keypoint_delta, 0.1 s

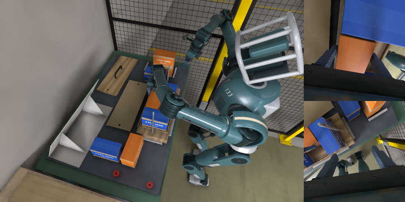R 227 701 835, -20 97 12, 54 0 84, 85. L 40 847 699, -1 100 0, 96 1 -28, 82. Base. Camera 985, 1 79 61, 100 -1 0

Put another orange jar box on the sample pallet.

R493500504494501507515499503 L501473498501500501500500499 B500500500
